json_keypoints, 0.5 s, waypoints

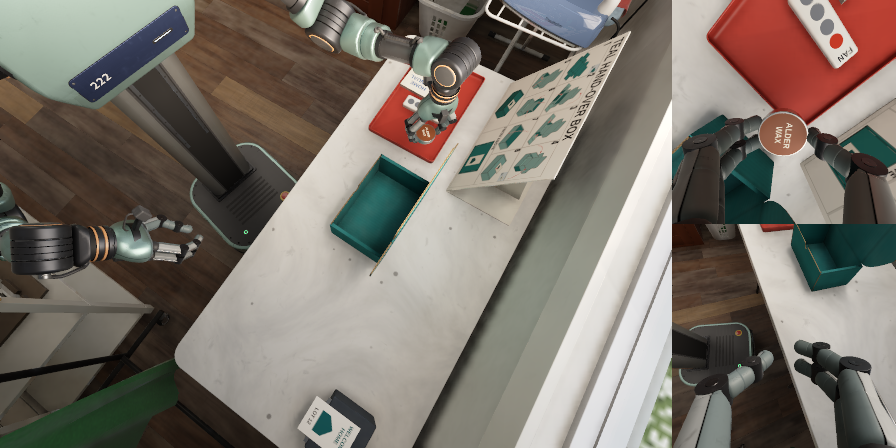R 365 -170 215, 17 56 -81, 98 -9 15, 22, tips 0 -21 146, 12 19 146, -12 19 146. L 535 426 110, 0 -1 -100, 54 84 -1, 46, tips 0 32 145, 12 -31 146, -12 -31 146. Base. Camera 716 -44 853, -22 17 -96, 70 71 -4
{"right": {"points": [344.1, -237.3, 311.8, 344.0, -168.0, 211.6, 385.7, -171.9, 217.8], "thumb": [0.0, -20.6, 145.7], "index": [11.5, 19.2, 146.4], "middle": [-11.5, 18.7, 146.3]}, "left": {"points": [534.8, 426.8, 230.0, 552.5, 453.4, 109.7, 516.9, 398.4, 110.2], "thumb": [0.0, 31.8, 145.0], "index": [11.5, -31.1, 146.3], "middle": [-11.5, -30.5, 146.2]}, "base": [0.0, 0.0, 0.000]}

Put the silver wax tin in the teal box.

{"right": {"points": [344.7, -238.6, 311.3, 344.4, -169.1, 211.2, 386.5, -173.1, 217.4], "thumb": [0.0, -20.8, 145.0], "middle": [-11.5, 19.1, 146.4]}, "left": {"points": [555.8, 241.8, 252.5, 578.0, 260.5, 133.3, 551.2, 217.6, 132.3], "thumb": [0.0, 10.1, 139.1], "index": [11.5, -13.6, 142.2], "middle": [-11.5, -14.1, 142.2]}, "base": [-0.1, 0.0, 0.000]}
